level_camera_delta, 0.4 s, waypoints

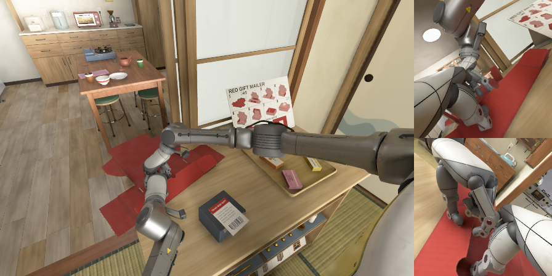R -197 649 550, -1 100 1, -85 0 -53, 54, tips 11 3 134, 16 100 136, 7 47 80, -11 43 71. L -164 627 510, -10 81 58, 12 59 -80, 12, tips 17 -35 119, 17 -79 124, 6 -47 81, -11 -44 72. Base. Camera 667, 1 60 80, 100 -1 0

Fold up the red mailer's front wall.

R503518502501500496501t499496499i501492500m500500499r500500499 L501479495498500499527t495528505i500500500m500500500r501500500 B500500500
